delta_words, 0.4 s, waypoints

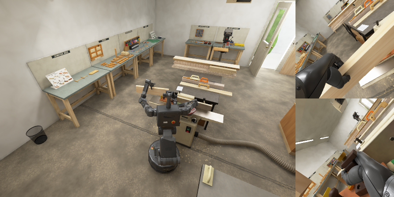R 390 1356 1875, -69 -12 71, 72 -13 68, 1, tips 15 40 121, 23 58 125, 5 54 123, -13 55 121, -30 58 109. L 63 1189 1887, 4 100 8, -45 9 -89, 23, tips 16 -30 123, 16 -68 125, 5 -67 125, -11 -65 120, -27 -66 109. Base. Camera 2289, -1 59 80, 100 1 0

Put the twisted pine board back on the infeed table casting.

R left 1 down 4 near 1 tipaway 0 open 61t500466504i498528501m499531502r500529500l504532499 L up 4 near 1 tipaway 0 close 15t500457475i504529488m501510496r501507498l500500500 B500500500
